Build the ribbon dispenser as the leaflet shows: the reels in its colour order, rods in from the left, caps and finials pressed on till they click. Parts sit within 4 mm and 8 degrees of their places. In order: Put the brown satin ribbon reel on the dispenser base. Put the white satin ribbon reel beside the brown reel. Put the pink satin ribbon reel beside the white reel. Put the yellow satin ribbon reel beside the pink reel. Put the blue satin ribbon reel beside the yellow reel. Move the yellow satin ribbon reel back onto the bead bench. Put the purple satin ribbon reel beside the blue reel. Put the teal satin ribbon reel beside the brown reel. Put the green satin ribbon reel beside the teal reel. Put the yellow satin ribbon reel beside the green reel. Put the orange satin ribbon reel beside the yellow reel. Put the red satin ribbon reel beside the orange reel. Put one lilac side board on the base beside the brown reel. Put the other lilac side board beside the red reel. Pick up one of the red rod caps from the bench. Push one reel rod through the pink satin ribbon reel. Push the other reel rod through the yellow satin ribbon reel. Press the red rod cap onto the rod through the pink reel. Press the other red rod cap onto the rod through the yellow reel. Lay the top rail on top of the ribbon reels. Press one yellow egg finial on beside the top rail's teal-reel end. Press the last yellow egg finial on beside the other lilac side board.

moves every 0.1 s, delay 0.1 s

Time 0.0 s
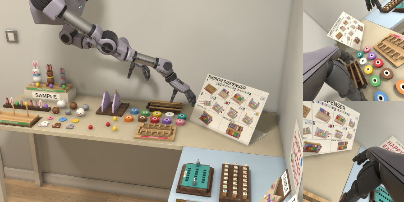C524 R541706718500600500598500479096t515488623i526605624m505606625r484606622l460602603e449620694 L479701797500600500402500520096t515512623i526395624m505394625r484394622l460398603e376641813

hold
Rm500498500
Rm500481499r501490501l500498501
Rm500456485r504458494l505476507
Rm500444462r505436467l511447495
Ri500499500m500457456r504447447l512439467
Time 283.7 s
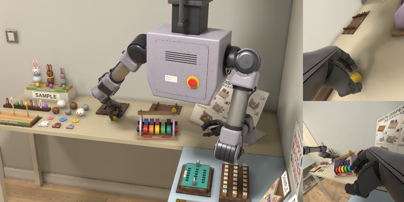C524 R567726674409540508499480598036t515521624i523573626m505572625r489540566l473538559e577695576 L444757773500600500434500425036t515478624i523428625m505427625r489460566l473463559e449672689

Lt500498500i500502500m500502500
Lt500496500i500505500m500504500
Lm500504500
Lt500496500i500505500m500504500
Lt500497500i500505500m500504500
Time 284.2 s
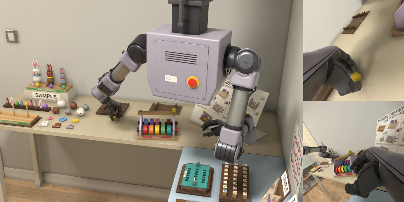C524 R567726674409540508499480598036t515521624i523573626m505572625r489540566l473538559e577695576 L445757773500600500434500425028t515475624i522432625m505431625r489460566l473463559e449672689

Lt500497500i500505500m500504500
Lt500497500i500505500m500504500
Lt500496500i500505500m500504500
Li500505500m500504500
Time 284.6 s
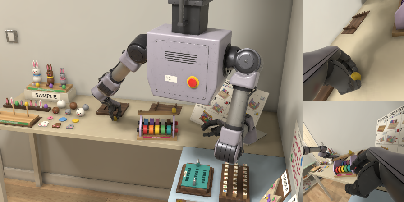C524 R567726674409540508499480598036t515521624i523573626m505572625r489540566l473538559e577695576 L445757773500600500434500425020t515472624i522438626m505436625r489460566l473463559e449672689

Lt500501500i500500499m500504500
Lt500498500i500502500m500501500
Lt501484496i499508498m500505498r500500499l500500499
Lt502473491i499514496m500509495r500500497l500500497
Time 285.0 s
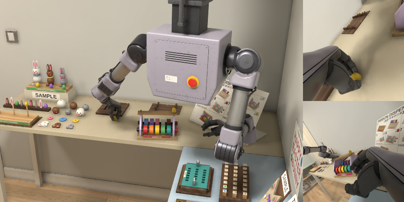C524 R567726674409540508499480598036t515521624i523573626m505572625r489540566l473538559e577695576 L445757773500600500434500425019t515472625i522438626m505438625r489460566l473463559e449672689

Lt502475491m500510495
L500496500t502476491i499514495m500512495r500500497
L502485498500499500500r500500497l500500498
L506474493500496501500t503477491i499511496m500514494l500500498
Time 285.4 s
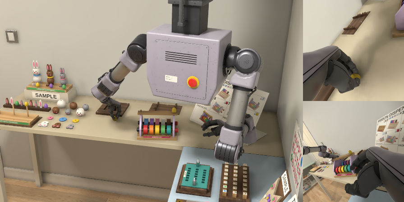C524 R567726674409540508499480598036t515521624i523573626m505572625r489540566l473538559e577695576 L445755773500600500434500425006t516464623i521446624m505438625r489460562l473463556e448672688

L515470484500492500500t502484493i499508497r500500497l500500498
L524469477500488500500t503482492i499511496m500506498r500499497l500499498
L530469473500486499500t500510505i500497502m500495505r500500506l500500505
L534467471500485499500t500507504i500501501m500497504
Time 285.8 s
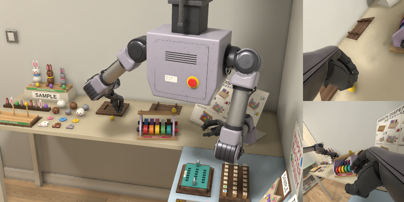C524 R567726673409540507499480598036t515521624i523573626m505572625r489540566l473538559e577695576 L451743766498600500444499417000t515455620i521447624m505449621r488459559l473462554e434670673

L530472475500487499500t500504503i500502501m500499503
L516486486500493499500t500498501i500503500m500503501
Lt500496500i500502500
L499500501m500501500
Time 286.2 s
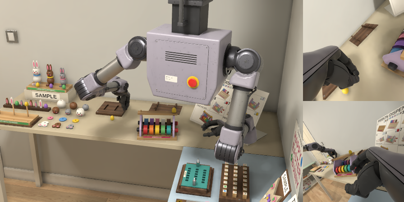C524 R567726673409540507499480598036t515521624i523573626m505572625r489540566l473538559e577695576 L461734758499600500456499410000t515460624i521448625m505448625r489460566l473463560e426666662

Lt501485494i499509497m500507496r500500498l500500498
Lt503474488i499516494m500513493r500500497
L498501502t504473486i499516493m500512492l500500498
L492505507500499500500t502488494i500502498m500501497r500500499
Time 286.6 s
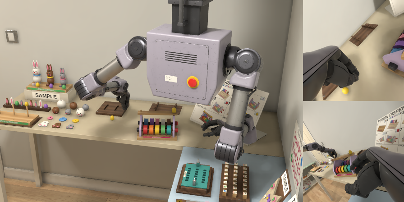C524 R567726673409540508499480598036t515521624i523573626m505572625r489540566l473538559e577695576 L461734759499600499456499410000t514456623i521449626m505452624r489460564l473463558e426666662

L486509512t501511500i501487500m500488500r500500502l500500501
L480512518500498500500t500524502i502481501m500475503l500500502
L475515521500497500500t499525502i501484501m500479503
L473517523501497500500t499516501i501488500m500486502
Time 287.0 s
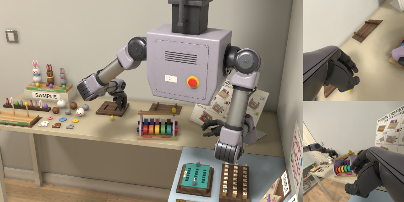C524 R567726673409540508499480598036t515521624i523573626m505572625r489540566l473538559e577695576 L454738764500600499458499409019t515469624i522435626m505436625r489460565l473463559e428668665

L473518523501497500500m500496500
L475519522
L479518518500498500500t501500500
L485516513
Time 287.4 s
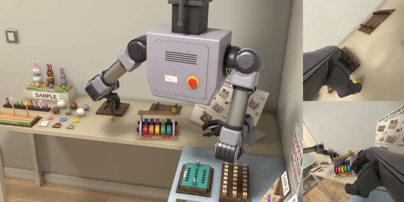C524 R567726674409540508499480598036t515521624i523573626m505572625r489540566l473538559e577695576 L443746773501600500461500408037t514479624i523427626m505427626r489460566l473462559e436671674

L491512508
L496507504500499501500
hold
hold
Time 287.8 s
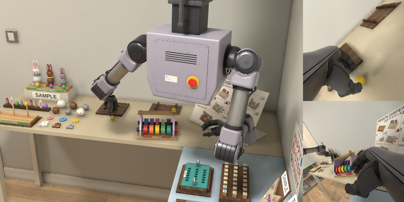C524 R567726674409540508499480598036t515521624i523573626m505572625r489540566l473538559e577695576 L440750776500600499463500407037t515479624i523427626m505427626r489460566l473462559e442673680

hold
L500507500
L500514500501500500500
L501517500
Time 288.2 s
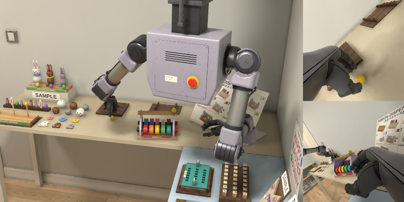C524 R567726674409540508499480598036t515521624i523573626m505572625r489540566l473538559e577695576 L440753776500600500463500407037t515479624i523427626m505427626r489460566l473462559e444674681

L500515499
L500508500
hold
L500500500
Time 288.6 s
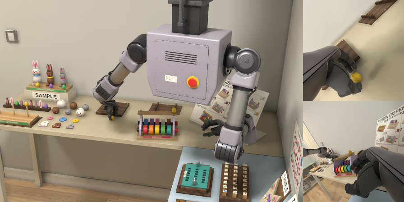C524 R567726674409540508499480598036t515521624i523573626m505572625r489540566l473538559e577695576 L440757776500600500463500407037t515479624i523427626m505427626r489460566l473462559e447674683

hold
Lt500499501i500503500m500503500
Lt500496501i499506500m500506500
hold
Lt500494500i499506500m500506500
Lt500494500i499506500m500506500
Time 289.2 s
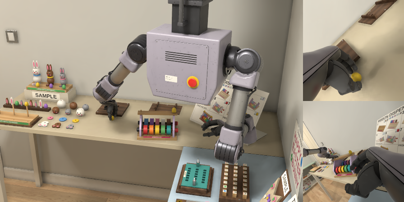C524 R567726674409540508499480598036t515521624i523573626m505572625r489540566l473538559e577695576 L440757776500600500463500407027t515475625i522433626m505434626r489460566l473462559e447675683

Lt500494500i499506500m500506500
Lt500494500i499507500m500506500
Lt500499499i499507499m500501499
Lt501486496i499507498m500506497r500500499l500500499
